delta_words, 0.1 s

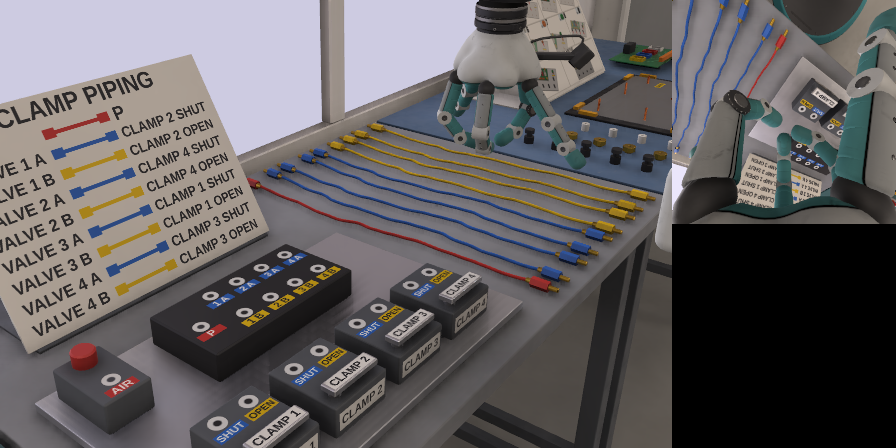R 191 349 906, 0 100 1, -86 1 -51, 18, tips 0 -17 133, 111 -36 131, 10 14 133, -10 14 133, -111 -36 131. Base. Camera 558, 0 45 89, 100 1 0

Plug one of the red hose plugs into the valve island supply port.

R right 2 down 5 ccw 1 open 1t500500500i503499497m500500500r500500500l497499497 B500500500
